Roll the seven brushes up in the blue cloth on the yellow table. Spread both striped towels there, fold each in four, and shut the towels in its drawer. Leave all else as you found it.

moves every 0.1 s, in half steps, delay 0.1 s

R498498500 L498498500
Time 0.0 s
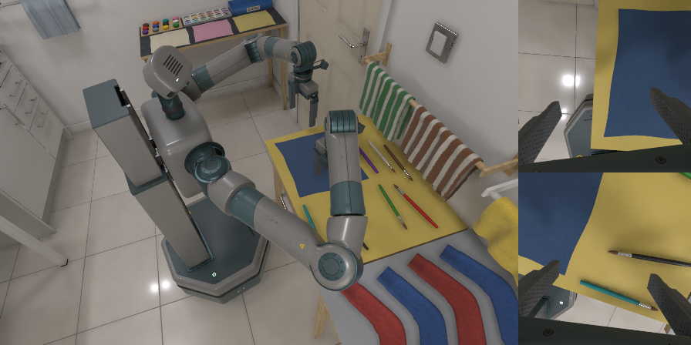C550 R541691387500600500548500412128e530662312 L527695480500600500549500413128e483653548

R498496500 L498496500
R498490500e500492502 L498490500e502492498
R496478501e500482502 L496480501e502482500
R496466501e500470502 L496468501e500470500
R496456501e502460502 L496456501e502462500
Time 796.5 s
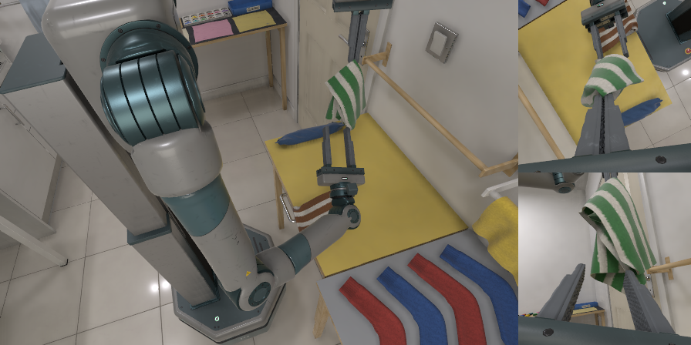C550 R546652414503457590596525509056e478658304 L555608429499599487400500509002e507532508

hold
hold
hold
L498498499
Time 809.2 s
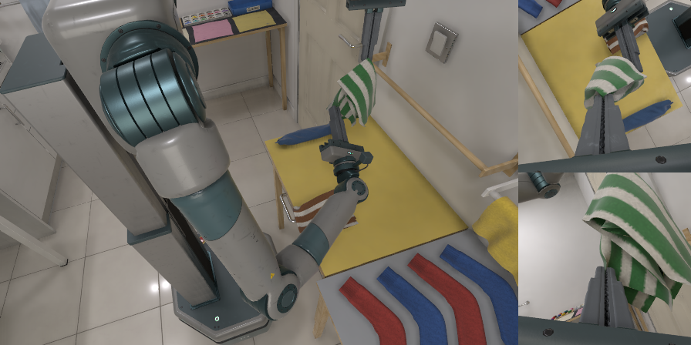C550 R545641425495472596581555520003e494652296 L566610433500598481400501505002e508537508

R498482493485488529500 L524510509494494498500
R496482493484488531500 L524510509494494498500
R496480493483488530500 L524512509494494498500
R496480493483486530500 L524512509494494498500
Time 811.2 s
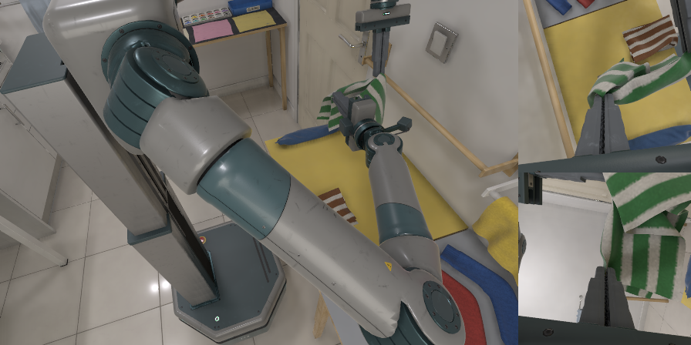C550 R545626420481515597501599485003e538605273 L578627438506594466401502488002e507552513

R496476493474504536500 L487526500492494500500
R496476493475504534500 L485526500492494500500e490520512
R498478493473506534500 L484524497494494498500
R498478493474506532500 L482524499494494500500
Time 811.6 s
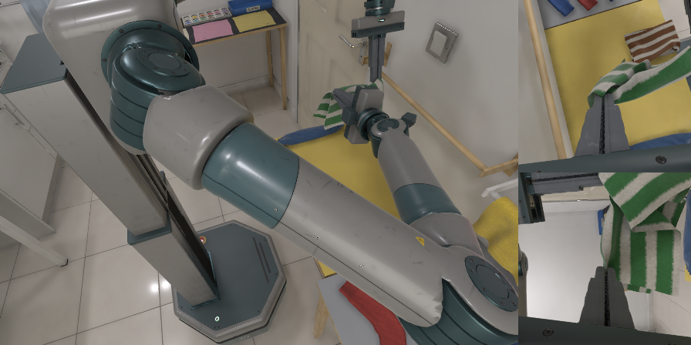C550 R544623419480524595482594472003e546590273 L576631438507592462401501485002e505555515

R498480493474506532500 L480524498494494500500
R496480493476508530500 L478522497494494500500
R496480493476508530500 L478520497494494498500
R496480493477508529500 L476518497494494498500
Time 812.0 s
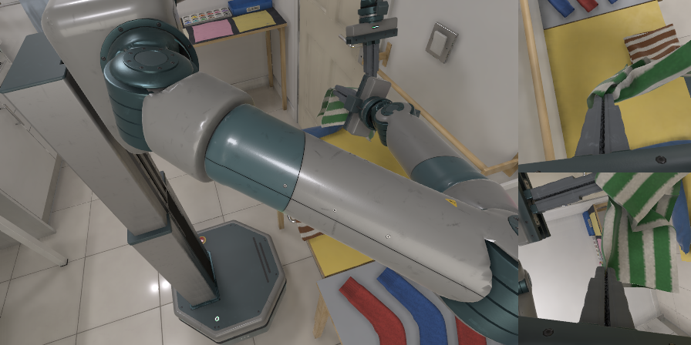C550 R544620418478533592465585461003e552574275 L574635437509591459402501482002e502558517

R498480493475510526500 L474518496494494498500
R497480495475510526500e520422525 L474516496494494500500
R497480495478510525500e518426522 L475514494494494500500
R495482494479510523500e512434522 L475514494
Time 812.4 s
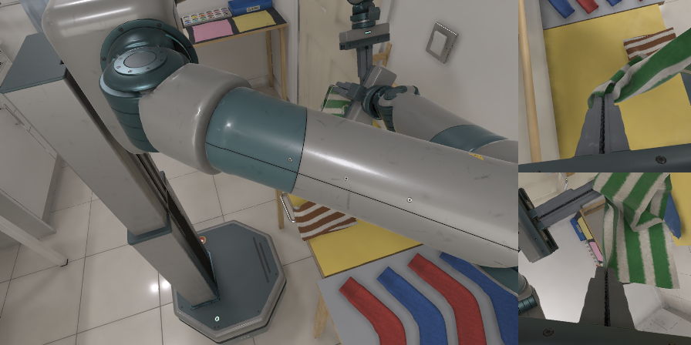C550 R544617417477541588451574453003e556560278 L570638436510590457402501478002e500560520

R495482494481510521500 L475512494496496499500
R495484494481510521500 L473512494496496499500
R495484494481510521500 L475508494496494499500
R495486494482510520500e506446523 L475506494496496501500
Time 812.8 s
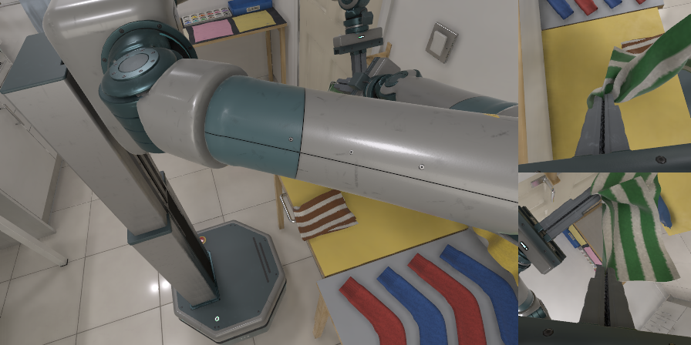C550 R544615416477548585440562449003e557549281 L567640436512589455403501476002e497562522

R497486497482510518500e504452520 L474506496496496501500
R497486497485510516500e503460518 L475506494496496501500e489504509
R497488497485510514500e502464513 L476504495496496499500
R497488497485510514500 L478502496496496499500
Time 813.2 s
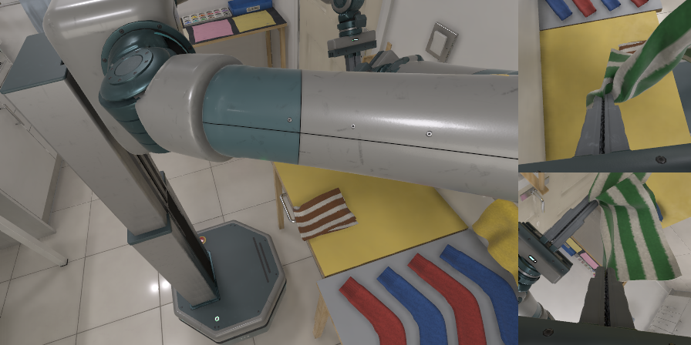C550 R544613415476553581432551447003e558541284 L563641435513588453404500473002e495563524

R497490495486510512500 L478502496
R497490497488508511500 L480504496
R497492497 L485502495498498499500
hold
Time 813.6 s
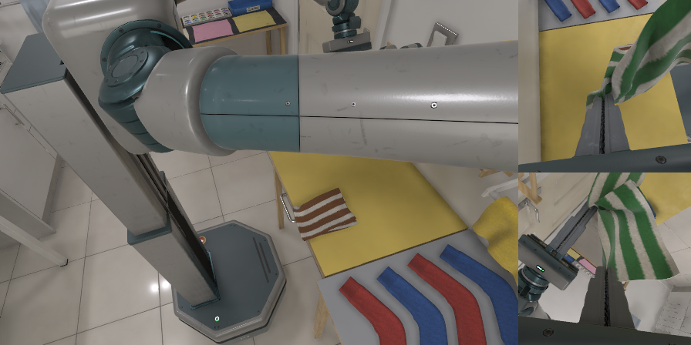C550 R544612415476557579426542447003e558533287 L560642434514587452404500472002e493563526

R498496499498502501500
R498498499 L496498499
hold
hold
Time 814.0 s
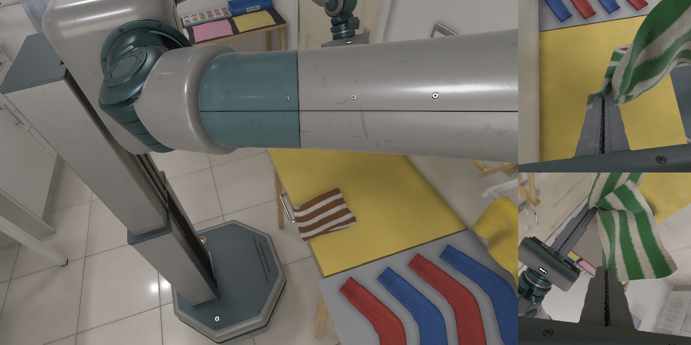C550 R544611415477558578425541447003e558532287 L560642434514587452404500471002e492564526

hold
hold
hold
hold
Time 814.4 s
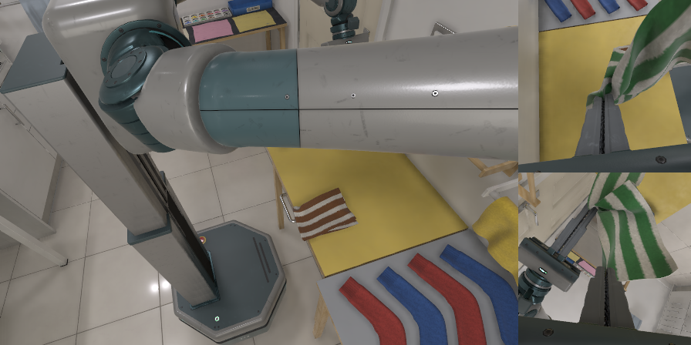C550 R544611415477558578425541447003e558532287 L560642434514587452404500472002e492564526

hold
hold
hold
hold
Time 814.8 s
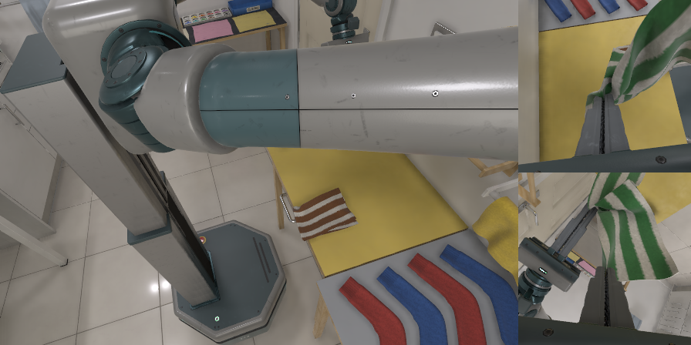C550 R544611415477558578425541447003e558532287 L560642434514587452404500472002e492564526

hold
hold
hold
hold
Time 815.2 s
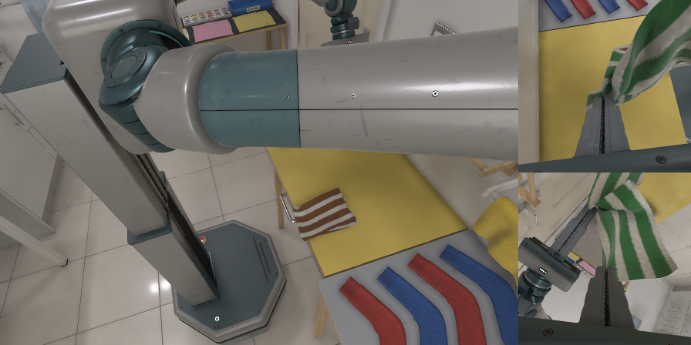C550 R544611415477558578425541447003e558532287 L560642434514587452404500472002e492564526

hold
hold
hold
hold
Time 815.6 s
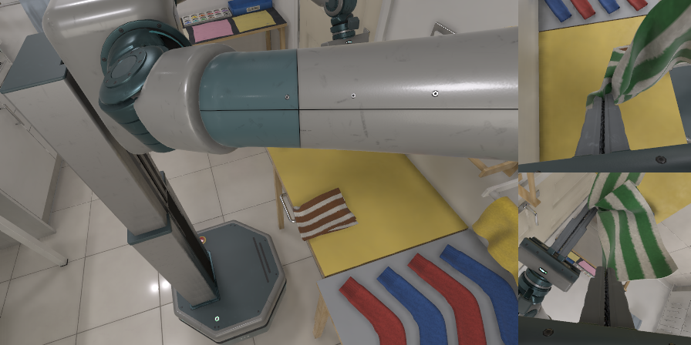C550 R544611415477558578425541447003e558532287 L560642434514587452404500472002e492564526

hold
hold
hold
hold
hold
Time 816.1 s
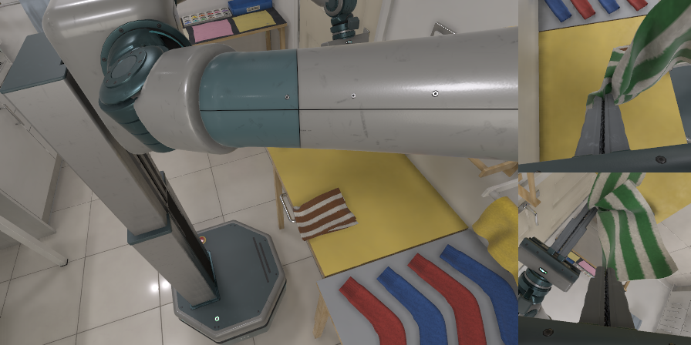C550 R544611415477558578425541447003e558532287 L560642434514587452404500472002e492564526

hold
hold
hold
L498498499500500500513
hold
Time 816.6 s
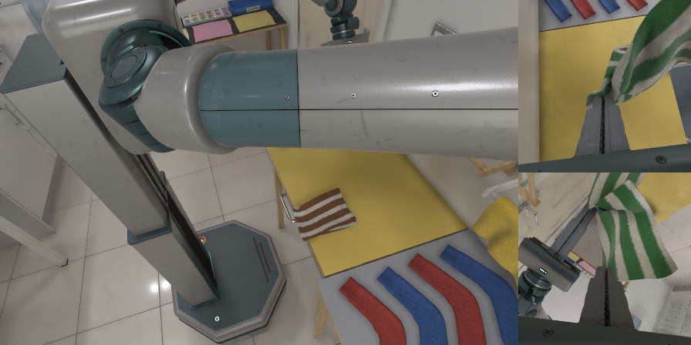C550 R544611415477558578425541447003e558532287 L560642434514587452404500472015e492564526

hold
hold
L498498499500500500515
hold
